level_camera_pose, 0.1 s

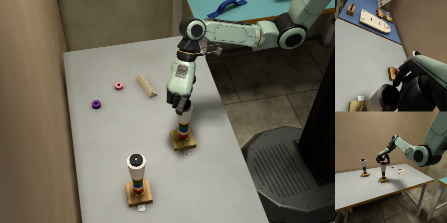R 64 1222 1047, 0 100 0, -32 0 -95, 29, tips 22 23 129, 22 89 130, 8 53 89, -14 48 80. Camera 2228, 1 77 64, 100 -1 0
R516806512500600500468500405029t500500500i500500500m500500500r500500500

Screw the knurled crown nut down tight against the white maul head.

R516806512500600500499500400029i500501500
